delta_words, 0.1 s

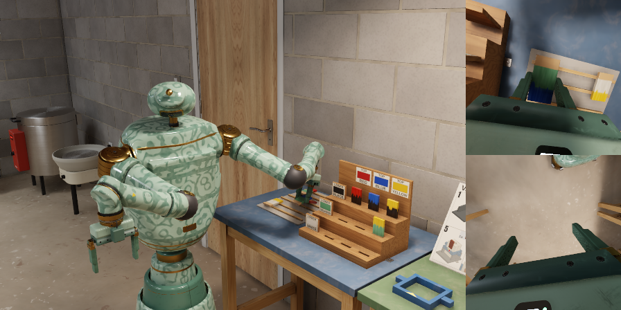R -350 669 1225, 0 100 0, 80 0 60, 110. L 279 790 1957, -25 95 -19, -61 0 80, 44. Base. Camera 1663, -1 29 96, 100 3 0

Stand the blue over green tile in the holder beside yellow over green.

R right 0 tipaway 0 L right 16 up 44 near 18 tipaway 6 tipright 7 close 9 B500500500
